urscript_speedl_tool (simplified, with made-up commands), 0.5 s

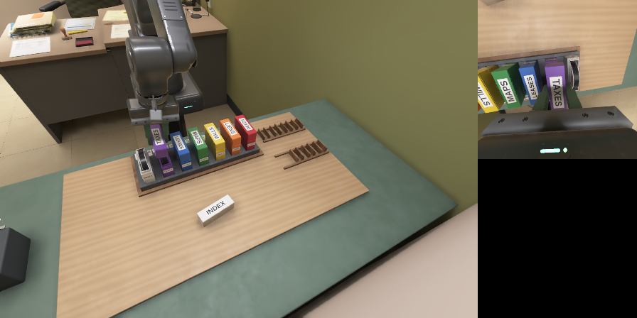R -206 421 437, -14 99 -1, -90 -13 -42, 31. Base. Camera 575, 3 75 66, 100 -4 0

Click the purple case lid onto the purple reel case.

speedl(in_tool([-0.006, -0.011, 0.028, -0.01, 0.00, -0.03]), a=5)
rq_move(206)
set_base([0.000, 0.000, 0.000])
